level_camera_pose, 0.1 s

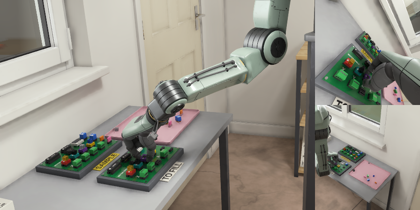R -87 534 1108, 10 95 28, -86 -6 50, 3, tips 17 41 148, 21 72 150, 8 54 76, -14 52 67. Camera 576, -3 32 95, 100 9 0
R478634527510595528414494550003t500500500i500500500m500500500r500500500

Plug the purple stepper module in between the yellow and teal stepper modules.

R479635527511595529414495550000t505519494i504480493m500500499
